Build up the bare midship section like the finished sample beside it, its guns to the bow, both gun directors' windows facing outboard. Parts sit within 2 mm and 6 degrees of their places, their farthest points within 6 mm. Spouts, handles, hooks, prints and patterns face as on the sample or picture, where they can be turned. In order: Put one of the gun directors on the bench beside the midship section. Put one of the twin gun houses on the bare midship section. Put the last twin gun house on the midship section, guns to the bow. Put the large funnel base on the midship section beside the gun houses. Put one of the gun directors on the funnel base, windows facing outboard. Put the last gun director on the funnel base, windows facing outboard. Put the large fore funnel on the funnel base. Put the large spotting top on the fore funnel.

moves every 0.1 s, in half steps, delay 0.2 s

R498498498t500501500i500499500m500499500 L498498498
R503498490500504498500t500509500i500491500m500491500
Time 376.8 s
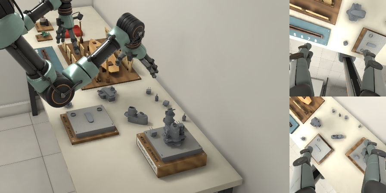C531 R489684606508588547594510466126t500425646i512574647m488574647e427666535 L414697682500600500560500420126t500575645i512426647m488426647e354665637

R509500475502510498500t500512500i500488500m500488500
R518502455503516495500t500511500i500489500m500489500
R525502436503524494500t500508499i500490499m500490499
R532502423503530494500t500507500i500489500m500489500
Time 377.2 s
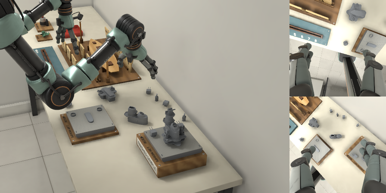C531 R492685601512588547591508460109t500436646i512562647m488562647e427668530 L414697682500600500560500420126t500575645i512426647m488426647e354665637

R535504416503534492500t500506500i500489500m500489500
R538504412503536490500t500506500i500488500m500488500
R537504416503534492500t500507500i500489500m500489500
R535504418503532492500t500507500i500489500m500489500
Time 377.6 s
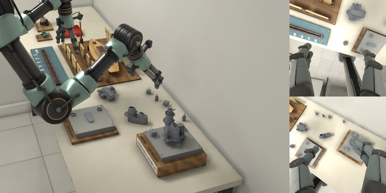C531 R500686583529585543579504439090t500443646i512550647m488550647e428669511 L414697682500600500560500420126t500575645i512426647m488426647e354665637

R532504425501530492500t500508500i500488500m500488500
R526502438501526492500t500509500i500488500m500488500
R518502455499518494500t500509500i500488500m500488500
R509500475499510496500t500509500i500488500m500488500
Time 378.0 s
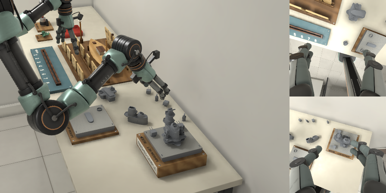C531 R508687567543583537564501423067t500452646i512537647m488537647e429665493 L414697682500600500560500420126t500575645i512426647m488426647e354665637

R503498490t500509500i500488500m500488500
Rt500512500i500494500m500494500
Rt500512500i500494500m500494500
Rt500512500
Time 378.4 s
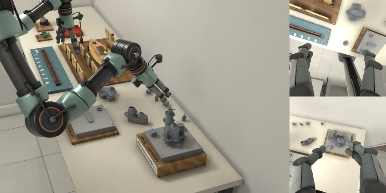C531 R509687564546582535560500420044t500463646i512524647m488524647e429664489 L414697682500600500560500420126t500575645i512426647m488426647e354665637

Rt500501499
Rt500508498i500492498m500492498
R494496499t500505500i500499500m500499500
Rt500507499i500496499m500496499
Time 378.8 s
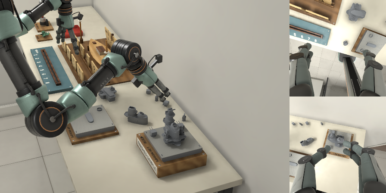C531 R509687564546582534560500420031t500472645i512520647m488520647e429664489 L414697682500600500560500420126t500575645i512426647m488426647e354665637

Rt500511497i500494498m500494498
Rt500501500i500503500m500503500
hold
B501501500
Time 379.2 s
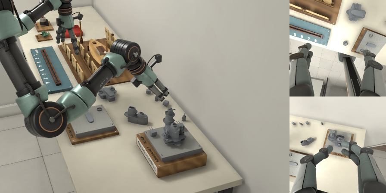C531 R509687564546582534560500420016t500482643i512515645m488515645e429664489 L414697682500600500560500420126t500575645i512426647m488426647e354665637

Ri500503501m500503501 B504506502
B510514505
B517524509
B523533512
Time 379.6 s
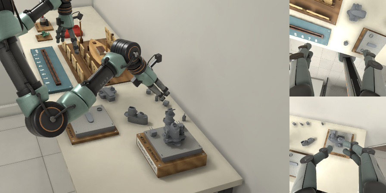C531 R509687567546582535561500421025t500478645i512521647m488521647e429664493 L413696684500600501560501420126t500575645i512426647m488426647e353665640

B528542514
B532547516
B535551518
B536553519
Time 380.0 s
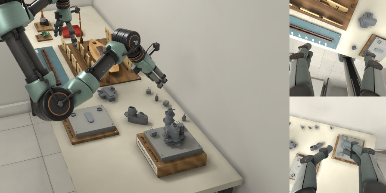C531 R507687596544582537564500423026t500478645i512521647m488521647e431664518 L406697710500600500564500423126t500575645i512426647m488426647e348665662

B536553519
B535552519
B534550518
B530544516
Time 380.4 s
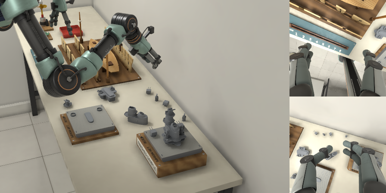C531 R503687633542582539568500427026t500478645i512521647m488521647e431664550 L396696740500600500568500427126t500575645i512426647m488426647e341665689

B526538514
B520530511
B514520507
B508510504
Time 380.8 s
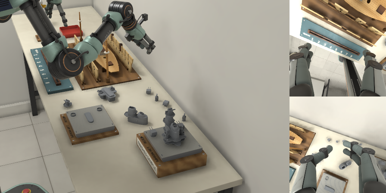C531 R497687661540582540571499430026t500478645i512521647m488521647e430664574 L386697764500600500571500430126t500575645i512426647m488426647e333665709

hold
hold
hold
hold
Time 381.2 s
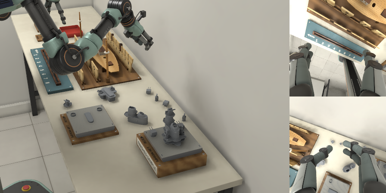C531 R497687664540582541572500430026t500478645i512521647m488521647e430664578 L385697767500600500572500430126t500575645i512426647m488426647e332665712

hold
hold
hold
hold
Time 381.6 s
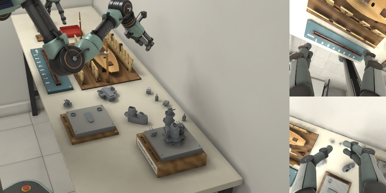C531 R497687664540582541572500430026t500478645i512521647m488521647e430664578 L385697766500600500572500430126t500575645i512426647m488426647e333665712

hold
hold
R498502500 L498502500
R498514500e501518504 L498516500e502514502
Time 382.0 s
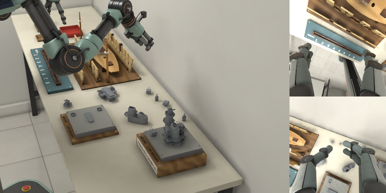C531 R497687664540582541572500430026t500478645i512521647m488521647e430664578 L385696766500600500572500430126t500575645i512426647m488426647e333665712

R498530500e501534504 L498532500e502532502
R498544498e499544504 L498544498e500542500
R498550498e495546505 L498550498e500542500
R498544498e497544505 L498544498e500542500
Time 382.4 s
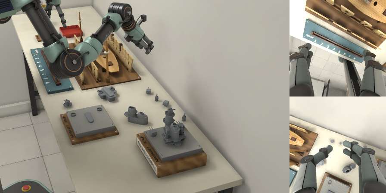C531 R497692664540582541572500430026t500478645i512521647m488521647e430667578 L385702766500600500572500430126t500575645i512426647m488426647e333668712

R498538498e501542504 L498538498e502540502
R498538500e501542504 L498538500e502540502
R498534500e501540504 L498536500e502538502
R498522500e506536503 L498524500e503536504
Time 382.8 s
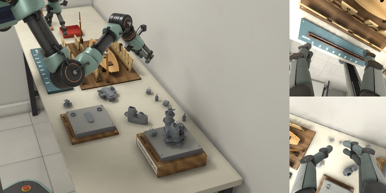C531 R497702664540582541572500430026t500478645i512521647m488521647e429677578 L385712766500600500572500430126t500575645i512426647m488426647e332678712

R498508498e506522503 L498508498e503520504
L498500498
hold
hold
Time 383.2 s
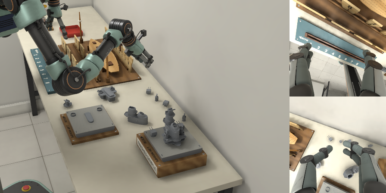C531 R497707664540582541572500430026t500478645i512521647m488521647e430684578 L385716766500600500572500430126t500575645i512426647m488426647e333685712

hold
R511506490498504498500
R527516480495510497500
R546526467493518493500
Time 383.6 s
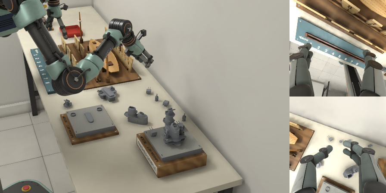C531 R498707663541582540571499430026t500478645i512521647m488521647e430684578 L385717766500600500572500430126t500575645i512426647m488426647e333685712

R559532457491524491500
R568538450489526491500
R575542445487528492500
R575542447487530492500
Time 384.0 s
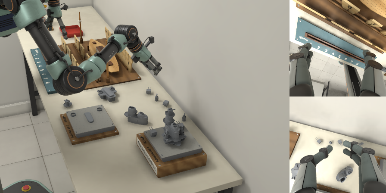C531 R511715654550582527558491419026t500478645i512521647m488521647e432683578 L385717766500600500572500430126t500575645i512426647m488426647e333685712

R575542447486530490500
R575542447485530492500
R573542447485530494500
R564538455487526494500
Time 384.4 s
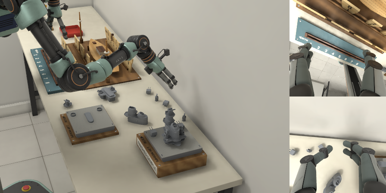C531 R528725642559581506539479410026t500478645i512521647m488521647e435683585 L385717766500600500572500430126t500575645i512426647m488426647e333685712

R551534463489520495500
R531534477494512497500
R513536490
R502532498498502498500
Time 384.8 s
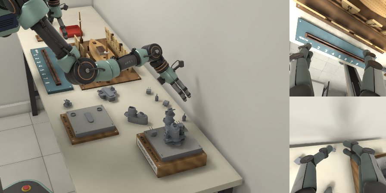C531 R540732634560579492525471408026t500478645i512521647m488521647e439681592 L385717766500600500572500430126t500575645i512426647m488426647e333685712

R498524498
hold
hold
R498498500
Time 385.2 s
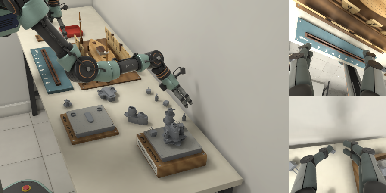C531 R541739633561579490523470408026t500478645i512521647m488521647e439681596 L385717766500600500572500430126t500575645i512426647m488426647e333685712

hold
hold
R498506498500506500500
R498516498500510500500
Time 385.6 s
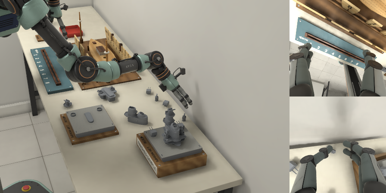C531 R541739633561579490523470408026t500478645i512521647m488521647e439681596 L385717766500600500572500430126t500575645i512426647m488426647e333685712

R496528501500512500500
R496536499500512500500
R496538499
R496536499
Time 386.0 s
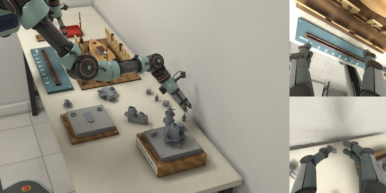C531 R541744633560579485516470406026t500478645i512521647m488521647e439681599 L385717766500600500572500430126t500575645i512426647m488426647e333685712

R498528498
R498518498
R498508498
hold
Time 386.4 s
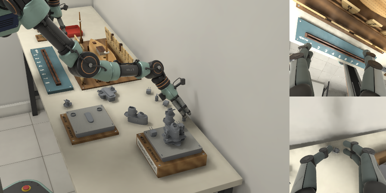C531 R541752633559579484515470406026t500478645i512521647m488521647e440680604 L385717766500600500572500430126t500575645i512426647m488426647e333685712

hold
R498496500
Rt500508501m500492500
Rt500511501m500491501
Rt500510500m500491501
Rm500491500
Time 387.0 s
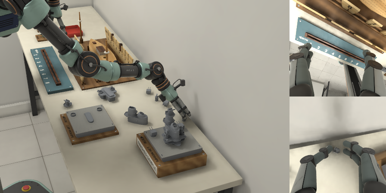C531 R541753633559579484515470406021t500481646i512521647m488518647e440680605 L385717766500600500572500430126t500575645i512426647m488426647e333685712

Rm500494499
Rt500502500m500492498
Rt500503499m500490496
Rt500504499m500487495
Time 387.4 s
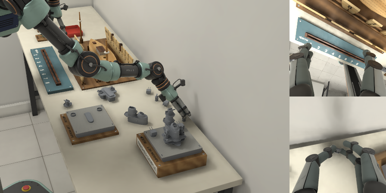C531 R541753633559579484515470406011t500488646i512521647m488511648e440680605 L385717766500600500572500430126t500575645i512426647m488426647e333685712

Rt500505499m500487494
Rt500506498m500486494
Rt500507497m500486493
hold
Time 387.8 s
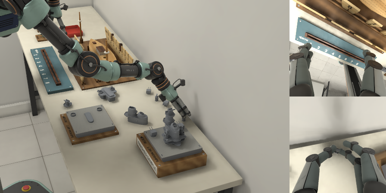C531 R541752633560579484515470406010t500488646i512521647m488508647e440680605 L385717766500600500572500430126t500575645i512426647m488426647e333685712

hold
R498484498
R498470498
R498462498
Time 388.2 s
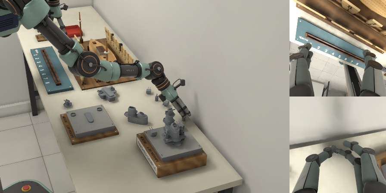C531 R541752633559579484515470406009t500488646i512521647m488507646e440680604 L385717766500600500572500430126t500575645i512426647m488426647e333685712

R498464498
R498476500
hold
hold
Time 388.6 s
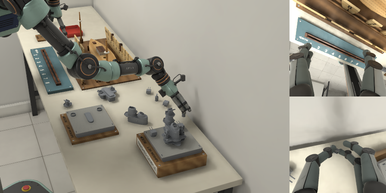C531 R541746633559579485515470406009t500488646i512521647m488507646e440681601 L385717766500600500572500430126t500575645i512426647m488426647e333685712

hold
R498496498
hold
R498488498
R496472499
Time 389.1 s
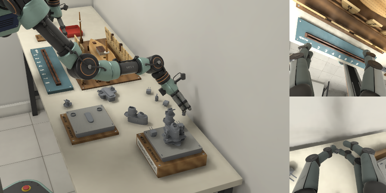C531 R541745633559579484515470406009t500488646i512521647m488507646e440681601 L385717766500600500572500430126t500575645i512426647m488426647e333685712

R487464492
R471464480
R451466466498498500500
R431466455498496500500
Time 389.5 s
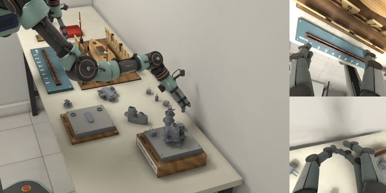C531 R538739631559579484515470406009t500488646i512521647m488507646e438682595 L385717766500600500572500430126t500575645i512426647m488426647e333685712

R418470447496496501500
R411474442496496501500
R411482442496496501500
R409490442496496501500 L498498500
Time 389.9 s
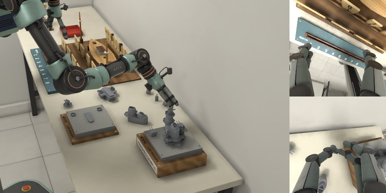C531 R521733620560579484518468407009t500488646i512521647m488507646e429683574 L385717766500600500572500430126t500575645i512426647m488426647e333685712

R409496440496496501500
R409500438496496501500
R409504440496496501500
R409510442496496501500
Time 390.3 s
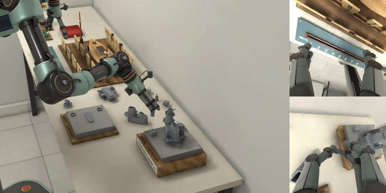C531 R501732607560578484521465409009t500488646i512521647m488507646e421675551 L385717766500600500572500430126t500575645i512426647m488426647e333685712

R409516442496496501500
R413522443496496501500
R418528445496496501500
R418534447498496500500
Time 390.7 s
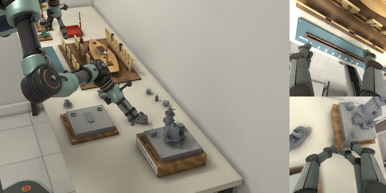C531 R482735595561578484524463410009t500488646i512521647m488507646e414663537 L385717766500600500572500430126t500575645i512426647m488426647e333685713

R434536459498496500500
R453538470
R471538482
R489530493
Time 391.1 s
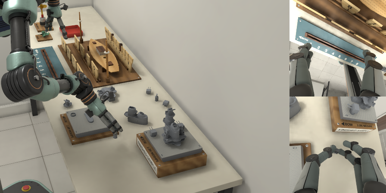C531 R468744586561578485527461412009t500488646i512521647m488507646e401661532 L385716766500600500572500430126t500575645i512426647m488426647e333685713

R498524498
R498520500
R498514500
hold
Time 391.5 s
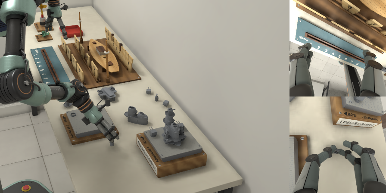C531 R466750585561578485527461412009t500488646i512521647m488507646e395665535 L385717766500600500572500430126t500575645i512426647m488426647e333685713

hold
hold
hold
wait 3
R500498500
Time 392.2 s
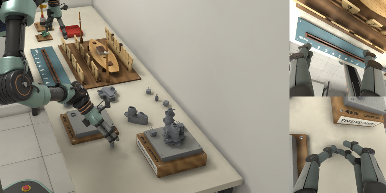C531 R466750585561578485527461412009t500488646i512521647m488507646e394666535 L385717766500600500572500430126t500575645i512426647m488426647e333685712

hold
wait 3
R496502499498498500500
R496506499
R498506498
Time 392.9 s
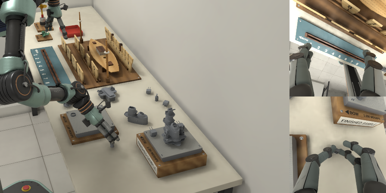C531 R467751585561578484527461412009t500488646i512521647m488507646e394666535 L385717766500600500572500430126t500575645i512426647m488426647e333685713

R498504500
R498504500
R498504498
R498502498
